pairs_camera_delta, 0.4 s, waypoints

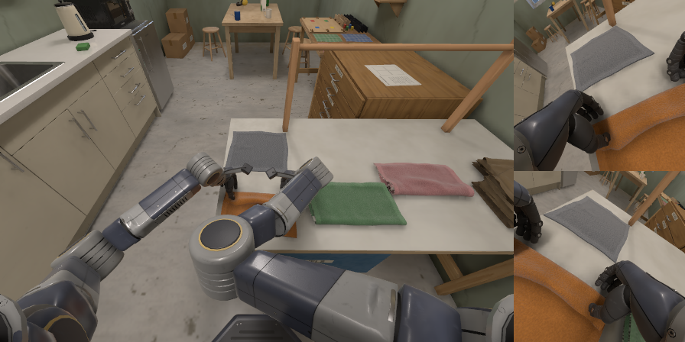R 98 85 722, -15 74 65, 1 -66 75, 35, tips 15 22 124, 21 72 126, 4 72 126, -12 73 121, -27 74 109. L -85 74 729, 16 74 65, 0 66 -75, 36, tips 15 -21 124, 21 -72 125, 4 -72 125, -13 -73 122, -28 -75 109. Base. Head 0 48. Camera 1418, 0 -67 -74

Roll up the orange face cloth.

R: position x=-1 y=+2 z=+2 grip=-1 thumb thumb_x=+0 thumb_y=+0 thumb_z=+0 index index_x=+0 index_y=+0 index_z=+0 middle middle_x=+0 middle_y=+0 middle_z=+0 ring ring_x=+0 ring_y=+0 ring_z=+0 little little_x=+0 little_y=+0 little_z=+0 | L: position x=+1 y=+3 z=+3 thumb thumb_x=+0 thumb_y=+0 thumb_z=+0 index index_x=+0 index_y=+0 index_z=-1 middle middle_x=+0 middle_y=+0 middle_z=+0 ring ring_x=+0 ring_y=+0 ring_z=+0 little little_x=+0 little_y=+0 little_z=+0 | base forward=+0 left=+0 turn_left=+0.0 | head pan=+0.1 tilt=+0.0
